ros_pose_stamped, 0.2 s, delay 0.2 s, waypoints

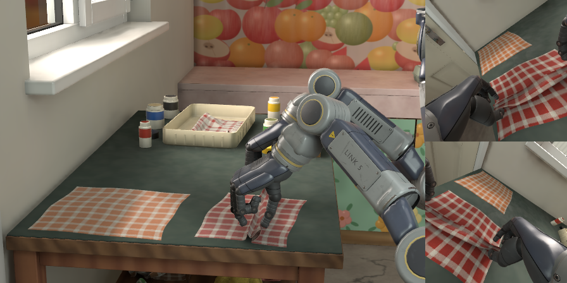R 442 -87 814, 0 13 -99, 100 -3 0, 11, tips 15 29 125, 15 65 126, 6 44 74, -10 40 66, -22 39 59. L 448 113 815, 0 -13 -99, -100 3 0, 12, tips 15 -28 124, 15 -66 125, 6 -43 74, -10 -40 66, -22 -40 59. Base. Camera 370 1291 1278, 12 -96 -26, -99 -13 0
right_pose: {position: {x: 0.4418, y: -0.0871, z: 0.8139}, orientation: {x: -0.715, y: -0.696, z: -0.046, w: 0.045}}
right_gripper: {position: 0.0107}
right_thumb: {thumb_x: 0.0150, thumb_y: 0.0285, thumb_z: 0.1245}
right_index: {index_x: 0.0151, index_y: 0.0645, index_z: 0.1258}
right_middle: {middle_x: 0.0065, middle_y: 0.0439, middle_z: 0.0739}
right_ring: {ring_x: -0.0100, ring_y: 0.0402, ring_z: 0.0660}
right_little: {little_x: -0.0219, little_y: 0.0394, little_z: 0.0592}
left_pose: {position: {x: 0.4476, y: 0.1129, z: 0.8147}, orientation: {x: 0.694, y: -0.717, z: 0.046, w: 0.045}}
left_gripper: {position: 0.0117}
left_thumb: {thumb_x: 0.0151, thumb_y: -0.0278, thumb_z: 0.1241}
left_index: {index_x: 0.0152, index_y: -0.0657, index_z: 0.1252}
left_middle: {middle_x: 0.0061, middle_y: -0.0433, middle_z: 0.0736}
left_ring: {ring_x: -0.0098, ring_y: -0.0401, ring_z: 0.0662}
left_little: {little_x: -0.0216, little_y: -0.0397, little_z: 0.0589}
base: {forward: 0.0000, left: 0.0000, turn_left: 0.000}

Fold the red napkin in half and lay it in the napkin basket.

right_pose: {position: {x: 0.4418, y: -0.0871, z: 0.8289}, orientation: {x: -0.715, y: -0.696, z: -0.052, w: 0.040}}
right_gripper: {position: 0.0100}
right_thumb: {thumb_x: 0.0150, thumb_y: 0.0287, thumb_z: 0.1249}
right_index: {index_x: 0.0149, index_y: 0.0649, index_z: 0.1258}
right_middle: {middle_x: 0.0065, middle_y: 0.0438, middle_z: 0.0736}
right_ring: {ring_x: -0.0100, ring_y: 0.0406, ring_z: 0.0660}
right_little: {little_x: -0.0217, little_y: 0.0393, little_z: 0.0593}
left_pose: {position: {x: 0.4476, y: 0.1129, z: 0.8297}, orientation: {x: 0.694, y: -0.717, z: 0.048, w: 0.043}}
left_gripper: {position: 0.0119}
left_thumb: {thumb_x: 0.0152, thumb_y: -0.0282, thumb_z: 0.1243}
left_index: {index_x: 0.0151, index_y: -0.0651, index_z: 0.1252}
left_middle: {middle_x: 0.0057, middle_y: -0.0434, middle_z: 0.0742}
left_ring: {ring_x: -0.0099, ring_y: -0.0403, ring_z: 0.0656}
left_little: {little_x: -0.0216, little_y: -0.0387, little_z: 0.0598}
base: {forward: 0.0000, left: 0.0004, turn_left: 0.000}
